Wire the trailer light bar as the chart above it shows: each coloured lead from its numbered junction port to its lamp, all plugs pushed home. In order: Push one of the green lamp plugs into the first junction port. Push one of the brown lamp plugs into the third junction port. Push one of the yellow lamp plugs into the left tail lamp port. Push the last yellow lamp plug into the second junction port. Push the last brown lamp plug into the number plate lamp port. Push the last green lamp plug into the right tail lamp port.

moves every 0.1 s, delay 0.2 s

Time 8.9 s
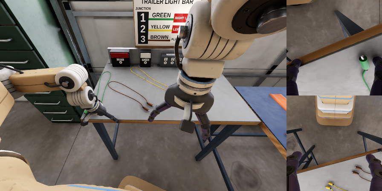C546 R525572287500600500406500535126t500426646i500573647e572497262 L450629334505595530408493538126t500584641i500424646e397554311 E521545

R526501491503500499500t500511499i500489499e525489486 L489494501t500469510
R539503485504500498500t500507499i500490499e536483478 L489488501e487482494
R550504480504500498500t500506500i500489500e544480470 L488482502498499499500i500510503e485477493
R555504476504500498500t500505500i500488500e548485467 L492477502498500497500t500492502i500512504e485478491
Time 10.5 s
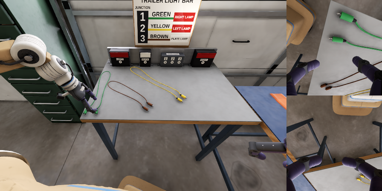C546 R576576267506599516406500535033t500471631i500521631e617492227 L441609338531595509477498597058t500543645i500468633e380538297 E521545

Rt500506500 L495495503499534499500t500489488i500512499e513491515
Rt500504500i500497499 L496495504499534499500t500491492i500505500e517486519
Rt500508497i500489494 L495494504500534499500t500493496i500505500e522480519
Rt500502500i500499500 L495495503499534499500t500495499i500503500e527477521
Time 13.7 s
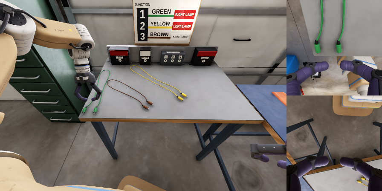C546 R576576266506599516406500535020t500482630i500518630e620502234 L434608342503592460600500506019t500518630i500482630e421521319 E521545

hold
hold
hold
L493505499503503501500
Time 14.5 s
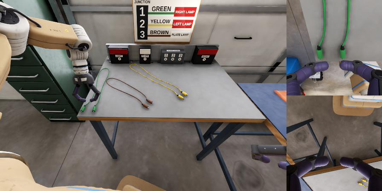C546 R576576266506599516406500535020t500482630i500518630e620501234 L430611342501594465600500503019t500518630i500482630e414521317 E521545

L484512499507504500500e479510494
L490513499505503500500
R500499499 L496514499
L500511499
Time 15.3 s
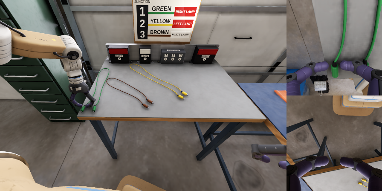C546 R576576266506599516406500535020t500482630i500518630e620501234 L423621342498597474600500495019t500518629i500482630e406526315 E521545

hold
hold
Lt500501502
L500500499t500496501i500504501
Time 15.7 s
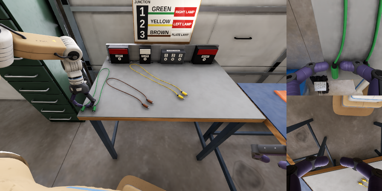C546 R576576266506599516406500535020t500482630i500518630e620501234 L423621342498597475600500495019t500518629i500482630e406527316 E521545

hold
Li500504501
Lt500497501i500504501
L500500498i500504501
Lt500498501i500504501
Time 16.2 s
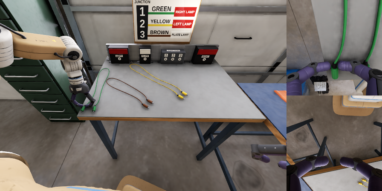C546 R576576266506599516406500535020t500482630i500518630e620501234 L423621342498597475600500495010t500514629i500487630e406527316 E521545

Lt500497501i500504501
Lt500497501i500504501
Lt500499499i500505498
Lt500492495i500515491
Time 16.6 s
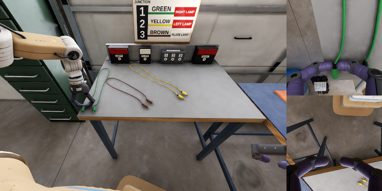C546 R576576266506599516406500535020t500482630i500518630e620501234 L423621343498597475600500495004t500511630i500490631e406527316 E521545

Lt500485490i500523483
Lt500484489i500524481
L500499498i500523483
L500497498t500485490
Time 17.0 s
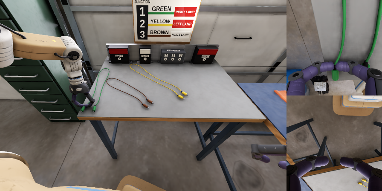C546 R576576266506599516406500535020t500482630i500518630e620501234 L423621342498597475600500495000t500509628i500493629e406527316 E521545

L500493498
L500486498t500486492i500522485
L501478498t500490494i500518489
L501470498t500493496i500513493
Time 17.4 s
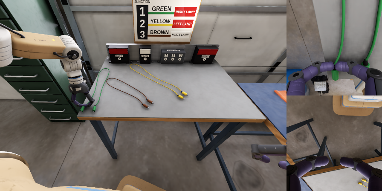C546 R576576266506599516406500535020t500482630i500518630e620501234 L423619342498597475600500495000t500509628i500492629e405526315 E521545

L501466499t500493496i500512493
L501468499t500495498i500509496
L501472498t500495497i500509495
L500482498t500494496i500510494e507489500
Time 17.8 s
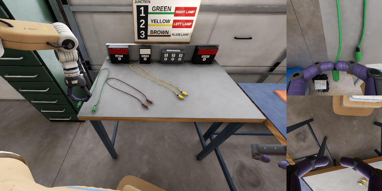C546 R576576266506599516406500535020t500482630i500518630e620501234 L423607342499597475600500495000t500510630i500493630e405520313 E521545

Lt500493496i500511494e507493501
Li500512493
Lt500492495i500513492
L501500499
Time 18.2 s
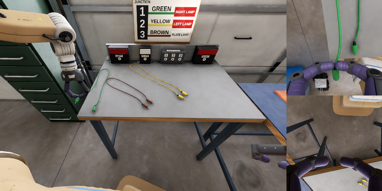C546 R576576266506599516406500535020t500482630i500518630e620501234 L423603342498597474600500495000t500510630i500493630e405517312 E521545

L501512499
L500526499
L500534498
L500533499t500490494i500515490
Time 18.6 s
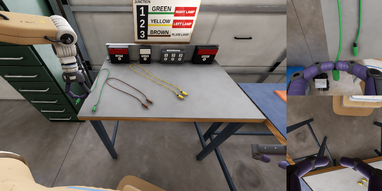C546 R576576266506599516406500535020t500482630i500518630e620501234 L423608342498597474600500495000t500510630i500493630e406520314 E521545

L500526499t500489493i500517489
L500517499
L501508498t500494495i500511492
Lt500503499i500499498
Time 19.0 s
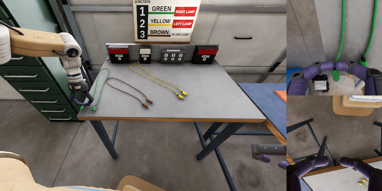C546 R576576266506599516406500535020t500482630i500518630e620501234 L423620342498597474600501495000t500509630i500493630e406526315 E521545

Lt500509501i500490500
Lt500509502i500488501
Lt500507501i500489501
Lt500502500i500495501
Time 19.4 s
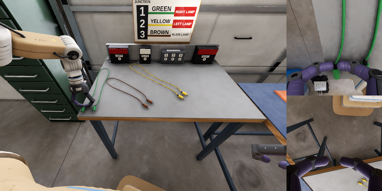C546 R576576266506599516406500535020t500482630i500518630e620501234 L423621342498597474600500495014t500517630i500486630e406526315 E521545

Lt500501499i500499500
L500497499
L500490499
L500482499
L501476498
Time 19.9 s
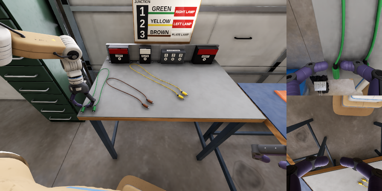C546 R576576266506599516406500535020t500482630i500518630e620501234 L423620342498597474600500495021t500519630i500482631e406526315 E521545

L501475498t500499500
L501482498
L500492498499500500500
hold
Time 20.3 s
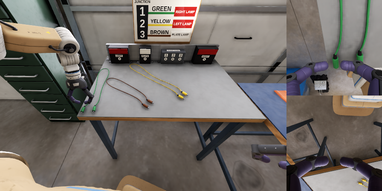C546 R576576266506599516406500535020t500482630i500518630e620501234 L423611342499597475600500496020t500519630i500482631e405521314 E521545

L500499499
hold
L500500498
L500508496500497500500
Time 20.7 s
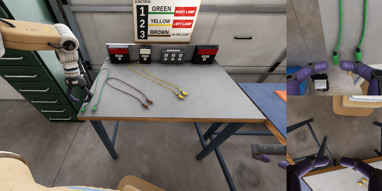C546 R576576266506599516406500535020t500482630i500518630e620501234 L423611342499597474600500495020t500518630i500482631e405521314 E521545

L500515494500495500500
L500517495
L499514497
L500510498
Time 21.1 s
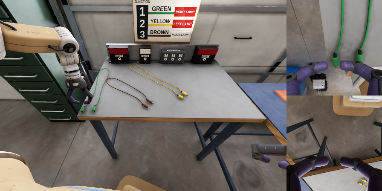C546 R576576266506599516406500535020t500482630i500518630e620501234 L423615341500596474600500500020t500518630i500482631e404524314 E521545

L500505499
L500504499501500500500
L500504499
L500503499
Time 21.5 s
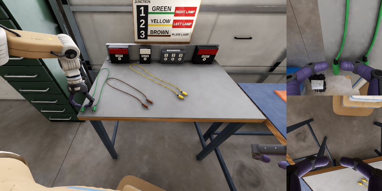C546 R576576266506599516406500535020t500482630i500518630e620501234 L422620341500596474600500500020t500518630i500482631e404526314 E521545

L500501499
hold
Lt500496500i500505500
hold
hold
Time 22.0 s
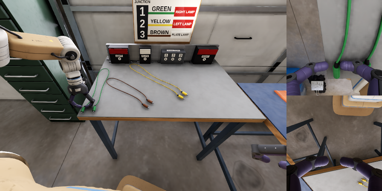C546 R576576266506599516406500535020t500482630i500518630e620501234 L422621341500597474600500500019t500518630i500482630e404527315 E521545

Lt500497501i500504501
Li500504501
Lt500497501i500504501
L500500498t500497500i500505500
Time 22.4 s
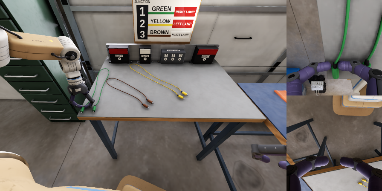C546 R576576266506599516406500535020t500482630i500518630e620501234 L422621341500597474600500500009t500513630i500488630e404527315 E521545

Lt500499500i500502500
Lt500496497i500509495
Lt500489492i500519487
Lt500484489i500525481
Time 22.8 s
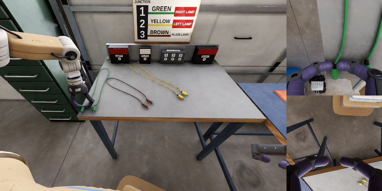C546 R576576266506599516406500535020t500482630i500518630e620501234 L422621341500597474600500500005t500512630i500490630e404527315 E521545

L500497498t500486491i500522485
L500493498t500489494i500516490
L501485499t500493497i500512494
L501477499i500511494
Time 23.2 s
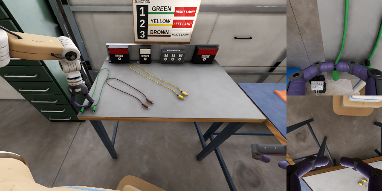C546 R576576266506599516406500535020t500482630i500518630e620501234 L422621341500597474600500500000t500510628i500493629e404527314 E521545

L501471499
L500467498i500512493
L500466498
L501472498t500490494i500514491
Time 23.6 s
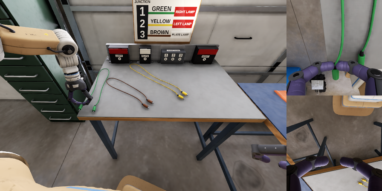C546 R576576266506599516406500535020t500482630i500518630e620501234 L422612341500597475600500500001t500511629i500493630e403521312 E521545

L501482499t500488493i500517489
Lt500489494i500516490
Lt500492496i500512493
hold
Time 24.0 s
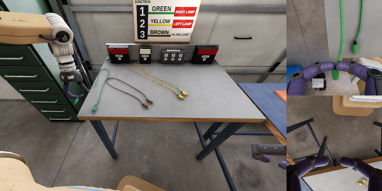C546 R576576266506599516406500535020t500482630i500518630e620501234 L422603341500597475600500500001t500510629i500493630e403518311 E521545

hold
L504498498500497500500
L509498497500492500500
L516498496500485500500e502499501
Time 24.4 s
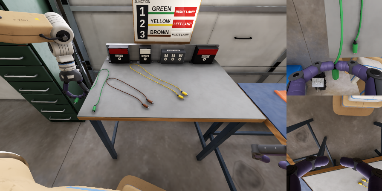C546 R576576266506599516406500535020t500482630i500518630e620501234 L422603341500597474600500500001t500510630i500492630e403518312 E521545

L524498495500478500500e501496499
L530498494500473500500e499499499
L533497494500470500500t500491494i500514491e496504499
L533497494500469499500t500489493i500516489e494507499
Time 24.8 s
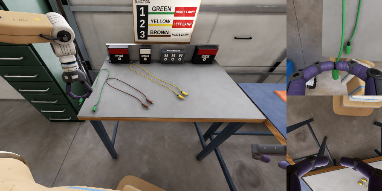C546 R576576266506599516406500535020t500482630i500518630e620501234 L430603340506597475597501524001t500510630i500492630e403517311 E521545

L533497493500469499500t500488492i500519487
L534498493500468499500t500489493i500516489
L533497493500469500500t500488492i500519487
L533497493500469500500t500486491i500521485
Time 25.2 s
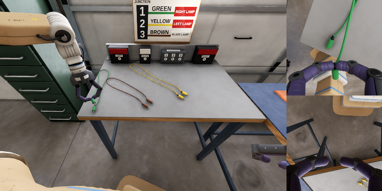C546 R576575266506599516406500535020t500482630i500518630e620501234 L444602338516597480578500563001t500510630i500493630e400520310 E521545

L533497493500469499500t500485489i500523483
L531498493500471499500t500483488i500525480
L528497494500474499500
L522497495500480499500
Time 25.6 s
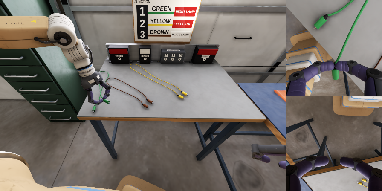C546 R576575266506599516406500535020t500482630i500518630e620501234 L458602336523597489544500590000t500509629i500493630e400522311 E521545

L515498497500487499500
L508499498500493500500t500485489i500524482
Lt500488492i500520487
Lt500492495i500514492
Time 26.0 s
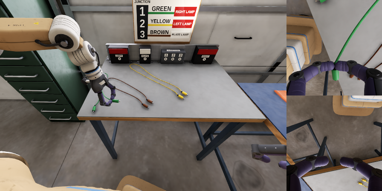C546 R576576266506599516406500535020t500482630i500518630e620501234 L466601335525597495520500598000t500509629i500493630e402523313 E521545

L499498498500500499500t500493496i500513493
Lt500492495i500513492
L500498499
hold
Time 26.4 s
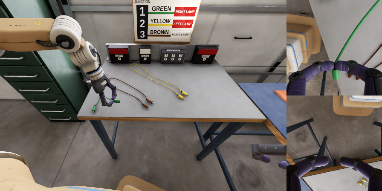C546 R576576266506599516406500535020t500482630i500518630e620501234 L466601335526597495519500598001t500510630i500492631e401523312 E521545

B502499501
B507497504
B513495507
B518492510
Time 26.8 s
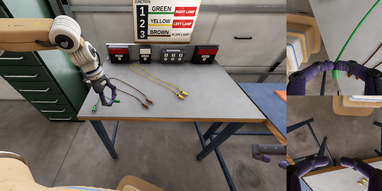C546 R576575266506599516406500535020t500482630i500518630e621501235 L466601335526596495519500598001t500510630i500492631e402523313 E521545

B523490513
B529488516
B533487518
B537485520
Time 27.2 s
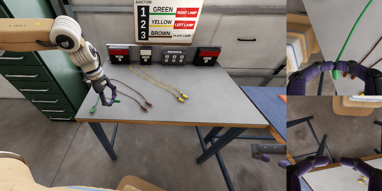C546 R576576266506599516406500535020t500482630i500518630e622501236 L466601335526596495519500598001t500510630i500492631e403523314 E521545

B541484522
B545482524
B547481526
B550480527
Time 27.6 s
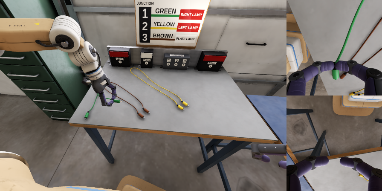C546 R576576266506599516406500535020t500482630i500518630e622501237 L466601335526596495519500598001t500510630i500492631e403523314 E521545

B550481527
B551481527
B551480528
B550480527
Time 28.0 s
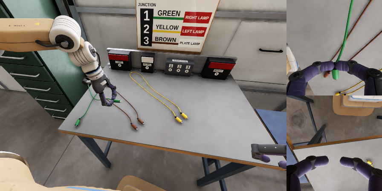C546 R576576266506599516406500535020t500482630i500518630e622501237 L466601335526596495519500598001t500510630i500492631e402523314 E521545

B549481527
B547482525
B545482525
B542483523
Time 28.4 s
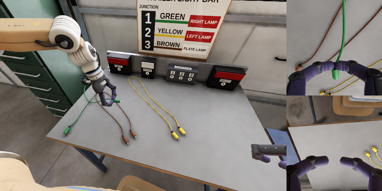C546 R576576266506599516406500535020t500482630i500518630e622501237 L466601335526597495519500598001t500510630i500492631e402523313 E521545

B537485520
B533487518
B528489516
B524490513
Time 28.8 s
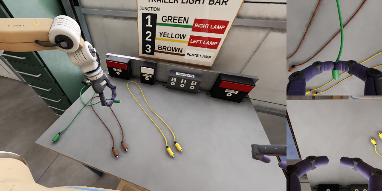C546 R576576265506599516406500535020t500482630i500518630e621501235 L466601334526597495519500598001t500510630i500492631e401523312 E521545

B519492510
B513495507
B507497504
hold
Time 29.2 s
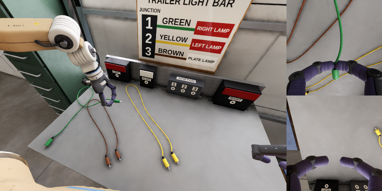C546 R576576265506599516406500535020t500482630i500518630e620501234 L466601334526597495519500598001t500510630i500492631e401523312 E521545

hold
hold
hold
L507499500499497500500
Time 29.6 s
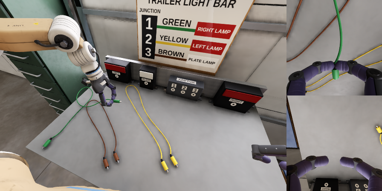C546 R576575266506599516406500535020t500482630i500518630e620501234 L466601335526596495519500598001t500510630i500492631e401523312 E521545

L516499499497492501500
L530499500495485501500
L543499501493479501500
L553500501490472500500t500491494i500515491
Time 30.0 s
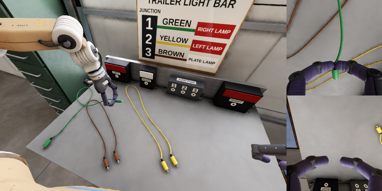C546 R576575266506599516406500535020t500482630i500518630e620501234 L470601335525597494511503599001t500510630i500492631e407522315 E521545

L558500500489468499500t500489493i500517489
L561501501488465497500t500487491i500520486
L562501501488464495500t500486490i500522484
L562502501489464493500t500484489i500524482
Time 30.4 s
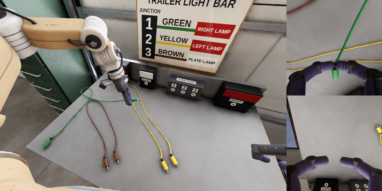C546 R576576266506599516406500535020t500482630i500518630e620501234 L493602336528596491471517594000t500509630i500492631e426525321 E521545

L560502501490464492500t500483487i500526479e534516503
L559503502491465491500e532517502
L555504504493467491500e531518501
L544508510495474492500
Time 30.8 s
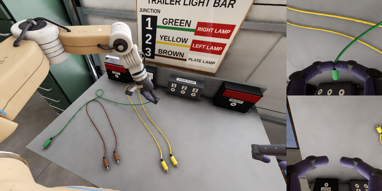C546 R576575266506599516406500535020t500482630i500518630e620501234 L518603337541591494432535564000t500509630i500493631e441531323 E521545

L532513516497481493500
L519514521499489495500
L510513521
L504508516501498499500
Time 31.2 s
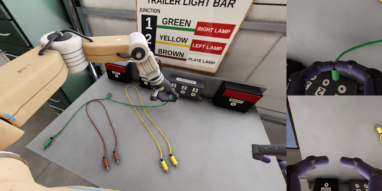C546 R576575266506599516406500535020t500482630i500518630e620501234 L536608342550587502419546536000t500509630i500493631e451538322 E521545

L501504509
L500500503t500486490i500522484
Lt500490493i500517489
Lt500492495i500513492
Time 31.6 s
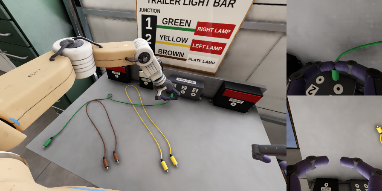C546 R576575265506599516406500535020t500482630i500518630e620501234 L538611347551586503418547533000t500509630i500493631e454540321 E521545

hold
hold
hold
L498499500
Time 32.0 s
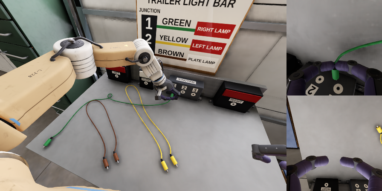C546 R576575266506599516406500535020t500482630i500518630e620501234 L538611348551586504418547534000t500509630i500493631e454540321 E521545

hold
L498499500
hold
hold
hold
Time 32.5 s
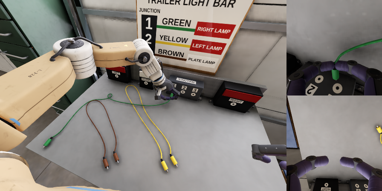C546 R576575266506599516406500535020t500482630i500518630e620501234 L538611348551586504418547534000t500509630i500493631e453540322 E521545

L499498504499500500500
L500497509498501501500
L502497511
L503498509
L502498507
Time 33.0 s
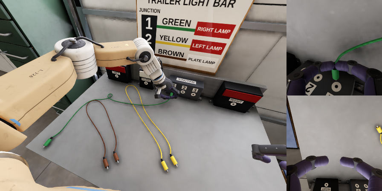C546 R576575266506599516406500535020t500482630i500518630e620501234 L538611351550586501418547533000t500509630i500493631e458539320 E521545

L501498507
L502498506
L502498505
L501498505
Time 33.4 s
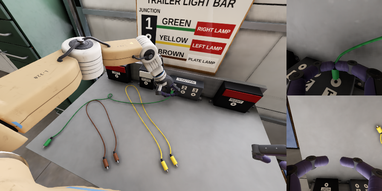C546 R576575265506599516406500535020t500482630i500518630e620501234 L539611354550587501418547533000t500509630i500493631e462539319 E521545

L501497506
L501497507t500490493i500516489
L502497508t500488492i500519487
L502497508t500486491i500521485
